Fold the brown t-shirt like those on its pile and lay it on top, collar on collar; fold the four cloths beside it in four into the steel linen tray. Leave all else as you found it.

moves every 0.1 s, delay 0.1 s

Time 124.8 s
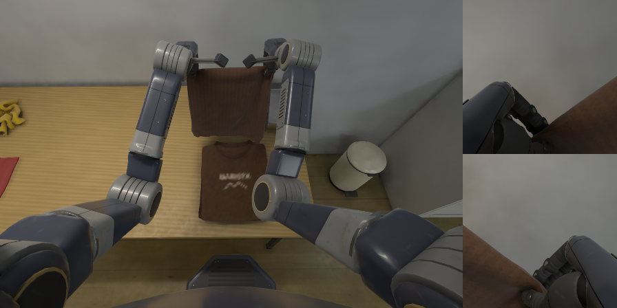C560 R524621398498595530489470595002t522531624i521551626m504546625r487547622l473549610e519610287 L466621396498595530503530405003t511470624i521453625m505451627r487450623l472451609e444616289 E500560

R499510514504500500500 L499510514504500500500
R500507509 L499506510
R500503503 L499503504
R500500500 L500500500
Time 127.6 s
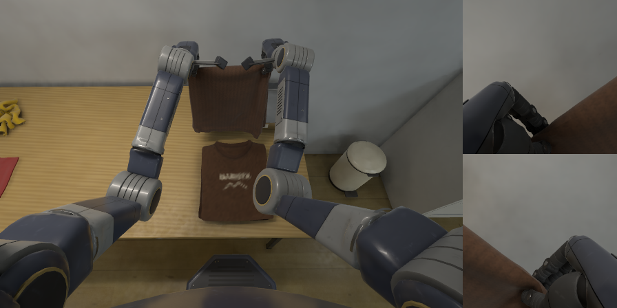C560 R523625403498594534489466594002t522531624i521551626m504546625r487547622l473549610e520609288 L466625401498594534503534406003t511470624i521453625m505451627r487450623l472451609e444615290 E500560

hold
R502503496501500500500 L502502497
R504507493502500500500 L504506494501500500500
R506511490502501500500 L506511490502500500500
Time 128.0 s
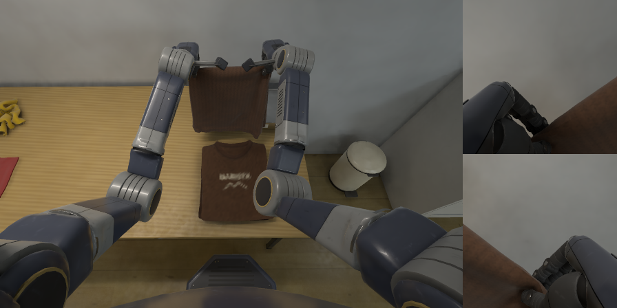C560 R524626402498594535489465593002t523531624i521551626m504546625r487547622l473549610e521611287 L467626400498594534503534406003t511470624i521453625m505451627r487450623l472451609e444616288 E500560

R506513487502501500500 L506514487503500500500
R505515484502500500500 L504515484
R503515481502500500500 L503515481502500500500
R502514479 L502514479
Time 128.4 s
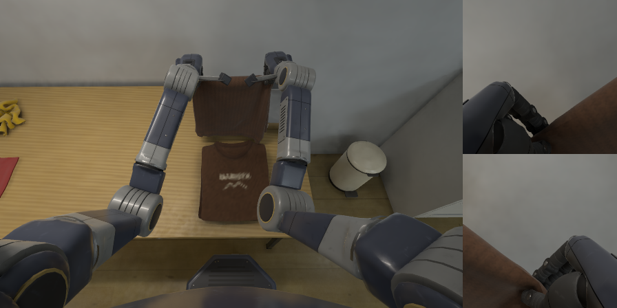C560 R526633396499593537489463592002t522531624i521551626m504546625r487547622l473549610e523617279 L469633394498593537502537407003t511470624i521453625m505451627r487450623l472451609e444621281 E500560

R501512477501500500500 L501513477
R502512476 L500512476501500500500
R501512475501500501500 L501512475
R501512476 L501512476
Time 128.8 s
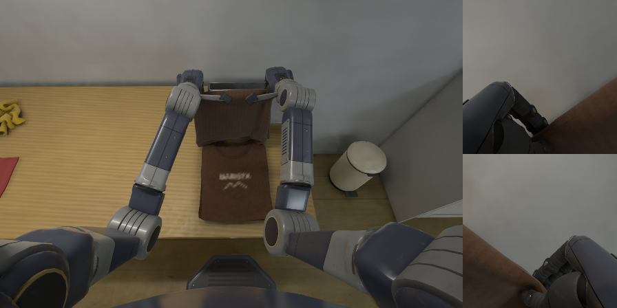C560 R526639387498592539490461592002t522531624i521551626m504546625r487547622l473549610e526623268 L469639384498592538502539408003t511470624i521453625m505451627r487450623l472451609e443626270 E500560

R501513476501500500500 L501512477501500500500
R501514477 L501513477
R501514477 L501514477
R501513478501500500500 L501514477
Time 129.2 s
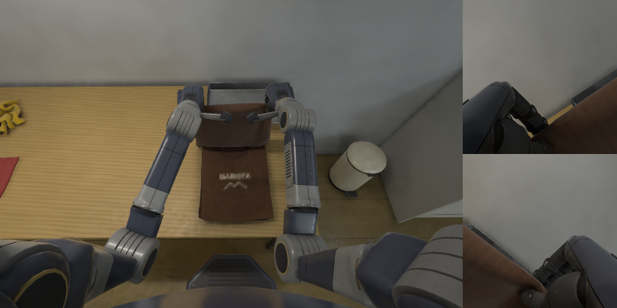C560 R527645377498592540490460591002t522531624i521551626m504546625r487547622l473549610e532628258 L469645375498592539502539408003t511470624i521453625m505451627r487450623l472451609e442629260 E500560

R501514478 L501514478501500501500
R501515478 L501515478
R501515479 L501516479
R501516480 L501516480
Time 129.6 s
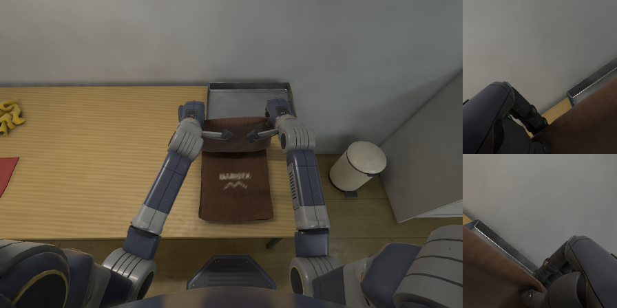C560 R527651368498591540490460591002t522531624i521551626m504546625r487547622l473549610e539630248 L470651366498592540502540408003t511470624i521453625m505451627r487450623l472451609e441630250 E500560

R501517480 L501516480
R500517480 L500517480
R500517480 L500517481
R501518480 L501518481
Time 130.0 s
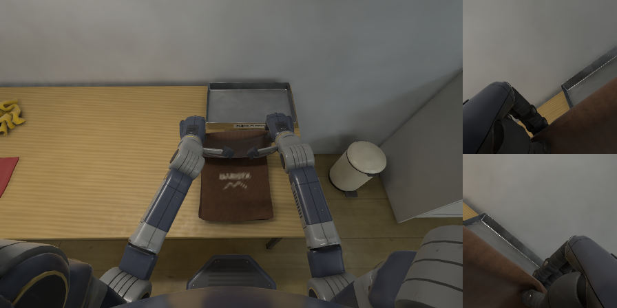C560 R527659360498591540490460591002t522531624i521551626m504546625r487547622l473549610e548630240 L470659358498592540502540408003t511470624i521453625m505451627r487450623l472451609e440630241 E500560

R501518481 L501518480
R501518481 L501518481
R501518481 L500518481
R501519481 L500519481
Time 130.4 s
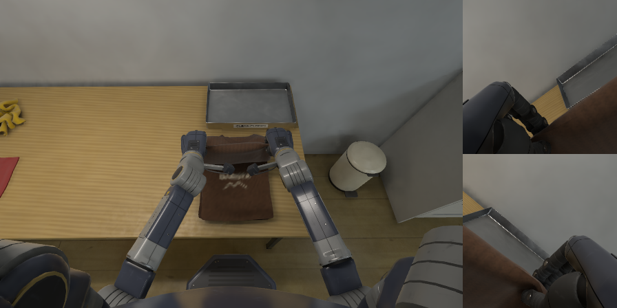C560 R527667352498591540490460591002t523531624i521551626m504546625r487547622l473549610e556629233 L470667350498592540502540408003t511470624i521452625m505451627r487450623l472451609e439629234 E500560

R501519481 L501518481
R501518480e514495489 L501517481
R500517480e512495489 L500518481
R500518481 L500518480
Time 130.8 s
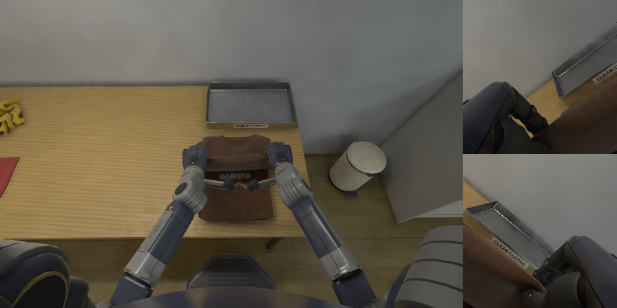C560 R528675344498591540490460591002t523531624i521551626m504546625r487547622l473549610e561627228 L470675342498592540502540408003t511470624i521453625m505451627r487450623l472451609e438628227 E500560

R501518481 L500518480
R501517481 L500517481
R500518481 L500517481
R500517482 L500517483
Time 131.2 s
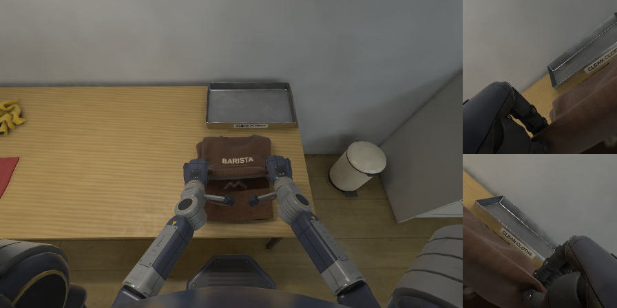C560 R528683337498591541490460591002t523531624i521551626m504546625r487547622l473549610e562626223 L471683334497592540502540408003t511470624i521453625m505451627r487450623l472451609e438626222 E500560

R500515484 L501515485
R500511487 L500511487
R500508491 L500507490
R500504495 L500504495
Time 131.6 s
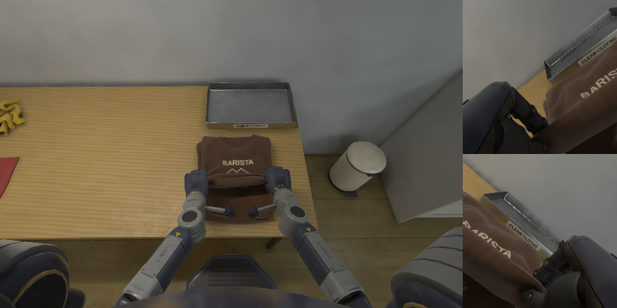C560 R528689331498591541490460591002t523531624i521551626m504546625r487547622l473549610e560625219 L471688329498592540502540408003t511470624i521453625m505451627r487450623l472451609e437625219 E500560

hold
hold
R500499499
hold
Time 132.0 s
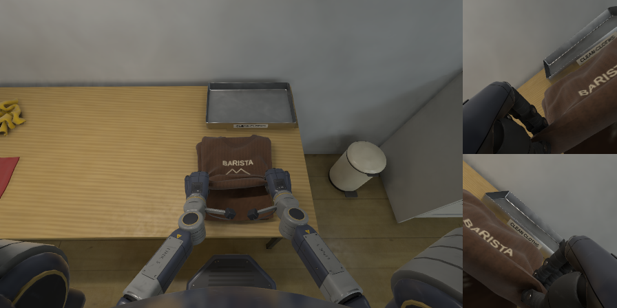C560 R528689331498591540490460591002t523531624i521551626m504546625r487547622l473549610e560625219 L471689329498592540502540408003t511470624i521453625m505451627r487450623l472451609e437625219 E500560

hold
L499499499
R499499499
hold
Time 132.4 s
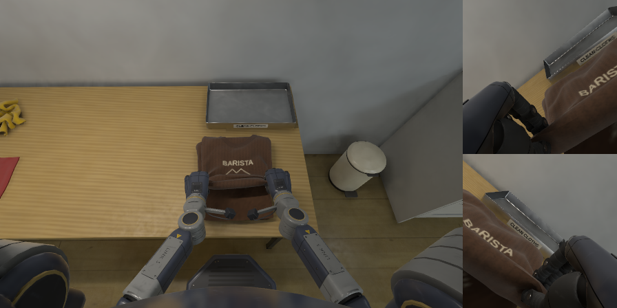C560 R528689331498591540490460591002t523531624i521551626m504546625r487547622l473549610e560625219 L471689329498592540502540408003t511470624i521453625m505451627r487450623l472451609e437625219 E500560

hold
hold
R500499496 L499500496
R500499493 L499500493
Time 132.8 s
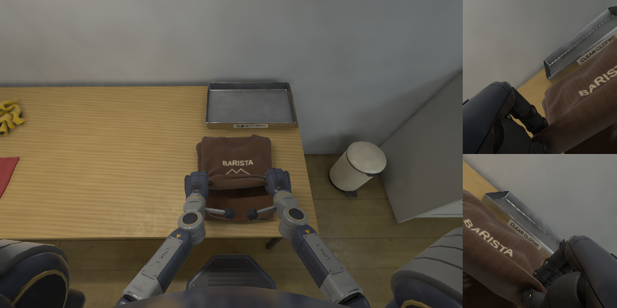C560 R528689330498591540490460591002t523531624i521551626m504546625r487547622l473549610e560624219 L471689328498592540502540408003t511470624i521453625m505451627r487450623l472451609e437625219 E500560

R500500489 L500500490501500499500
R499501486501500500500 L500501487
R499502484 L499502485501500500500e500495488
R500503484501500500500 L499502483
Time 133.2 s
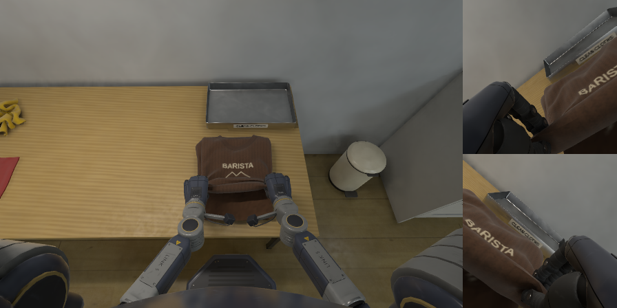C560 R528689326498591541490459591002t523531624i521551626m504546625r487547622l473549610e561623215 L471689324498591541502541409003t511470624i521453625m505451627r487450623l472451609e437624215 E500560

R500504484 L500503484501500500500
R500504485501500500500 L500504484502500500500
R500506485502500500500 L500506485502500500500
R500508485503500500500t498537482 L500508485502500500500
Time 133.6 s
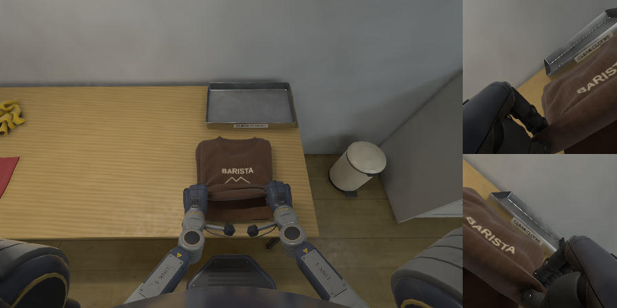C560 R528691319498590543490457590002t523531624i521551626m504546625r487547622l473549610e565621213 L470691317498590543502543410003t511470624i521452625m505451627r487450623l472451609e434622212 E500560

R500509486503500500500 L500509486503500500500
R500510487503500500500 L500510487503500500500
R500511488502500500500 L500511488503500500500
R500512489502500500500 L499512489503500500500
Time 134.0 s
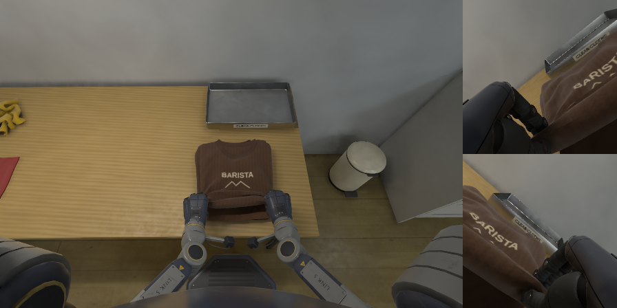C560 R527696314498588547490453588002t523531624i521551626m504546625r487547622l473549610e570620214 L471696312498588547502547412003t511470624i521452625m505451627r487450623l472451609e431622212 E500560

R500512491502500500500 L499512491
R500511493502500500500 L500511493502499500500
R500509495 L500508495
R500506496501500500500 L500506496501500500500
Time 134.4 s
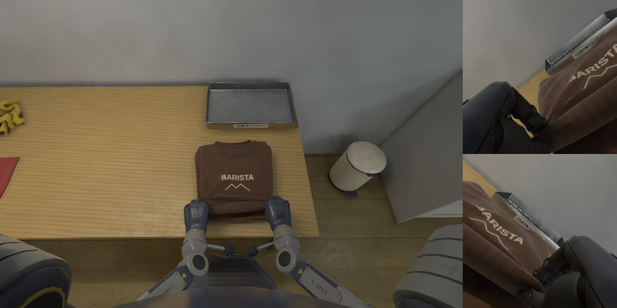C560 R528700311498587549490451587002t523531624i521551626m504546625r487547622l473549610e572620217 L470700309498587549503549413003t511470624i521452625m505450627r487450623l472451609e429623215 E500560

R500503497 L500504497
hold
hold
hold
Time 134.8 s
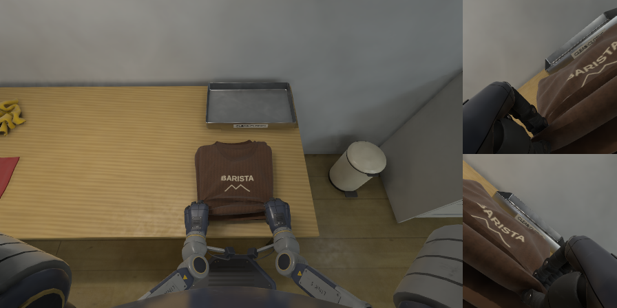C560 R528701310498587550490450586002t523531624i521551626m504546625r487547622l473549610e572621218 L470701308498587550502550413003t511470624i521452625m505450627r487450623l472451609e429623215 E500560

hold
hold
R500500500
L500501499
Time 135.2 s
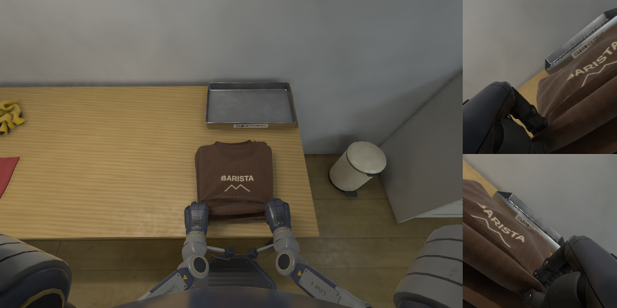C560 R528701311498587550490451586002t523531624i521551626m504546625r487547622l473549610e572621218 L470701308498587550502550413003t511470624i521452625m505450627r487450623l472451609e429623215 E500560

hold
R500500500
hold
hold
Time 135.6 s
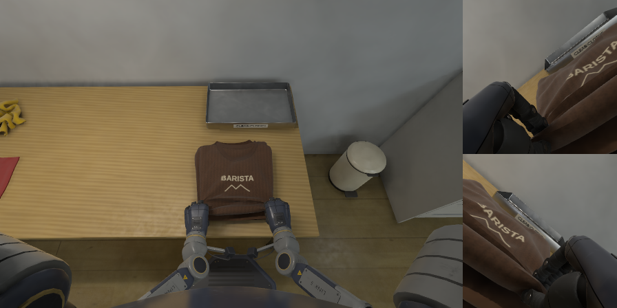C560 R528701311498587550490451586002t523531624i521551626m504546625r487547622l473549610e572621218 L471702308498587550502550413003t511470624i521452625m505450627r487450623l472451609e429623215 E500560

hold
R500500499501500500500t497533485i497479490m501494496r500503501l499503500 L499500500501500500500t508465485i497517492m500510494r500500499l499498501
R500501499502500500500t495514495i499498498m500510500r499512502l497514502 Lt506484495i500495501m498493499r500492500l497488502
R500501500502500500500t493491500i500520500m500523501r498529502l498527501 L500501499502500500500t504508500i500476501m498476500r499477500l498476501
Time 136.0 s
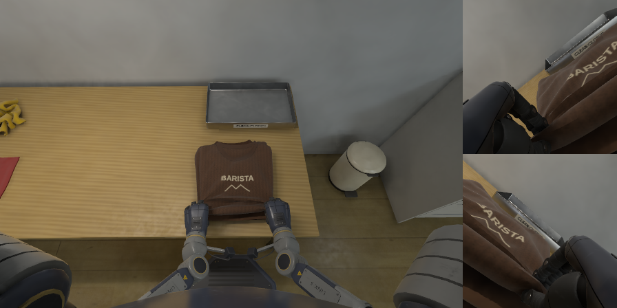C560 R528701311498586551489449586004t522532624i522553626m504549625r487551622l472553610e572621218 L470702309498586550502550414005t511469624i522451625m507448627r486448623l471447610e429623216 E500560

R500501500502500500500t493481501i499525500m500526501r500527501l500526500 L500501500t504517501i500470501m499476500r500476499l502470499
Rt494477501i499523499m501521500r501517499l502519498 L500501500502500500500t502523501i499472497m499480498r501482499l503478498
R500501500502500500500t497485500i500515498m500515499r502508498l502509498 Lt501514500i499484498m499488498r502490499l503490498
Rt499496500i500506499m500508499r501505498l501505499 L500501500502500500500t500504500i499495499m499494499r501493499l501496499
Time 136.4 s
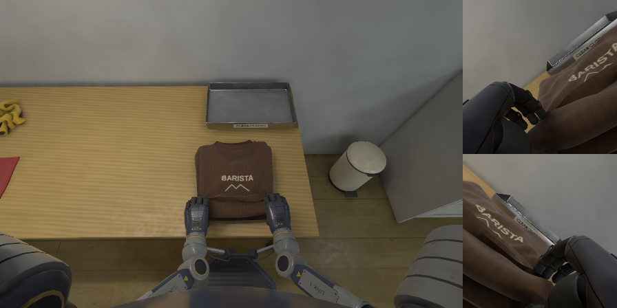C560 R528702311498585553489447584051t515512624i521579626m504577625r487577623l472580610e572621219 L470702309498585553502553415052t515487624i521419625m504422625r487423622l472419609e429623217 E500560

R500501500502500500500i500501500m500503500 L500501500
Rt501501500 L500501500502500500500l500499500
R499501500502500500500t501501500i500499500
R499501500 L500501500502500500500
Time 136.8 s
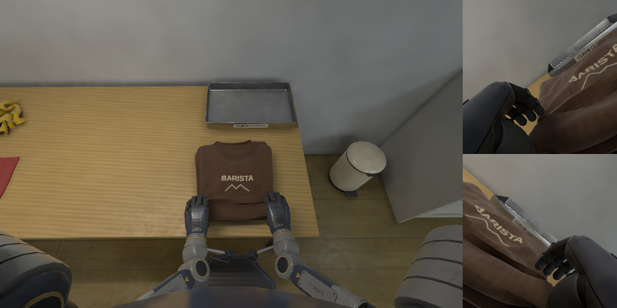C560 R528702311498583555490445583052t515513624i521580625m504580625r487581621l472582609e572622221 L470702309498584555502555416052t515487624i521419625m504420625r487419621l473417609e429624218 E500560

R500501500502500501500 L500501500502500501500
R500501500 L500501500502500501500
R500501500502500500500t500499500 L499501500502500500500
R500502500 L499502500
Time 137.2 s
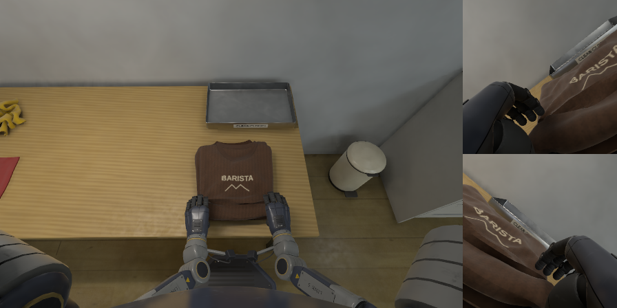C560 R528702311497582557490443581051t515514624i521580625m504580625r487581621l472582609e572622222 L470702309497582557502557418052t515486624i521419625m504420625r487419621l473417609e429624219 E500560

R500502500502500500500 L500502500501500500500
hold
Rt500498500 L500501500501500500500t500502500
hold
